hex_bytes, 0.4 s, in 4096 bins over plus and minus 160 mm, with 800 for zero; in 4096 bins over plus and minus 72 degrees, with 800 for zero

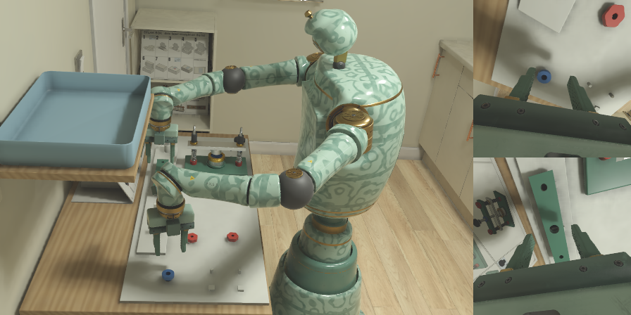R -193 868 1476, 0 100 -1, 100 0 5, 64. L -112 877 1041, 0 100 2, 96 0 29, 56. Base. Camera 964, 3 50 87, 100 -7 0

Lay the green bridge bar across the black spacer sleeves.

8008008008008008006C26D279B8297FF7EB7E47EA800800800
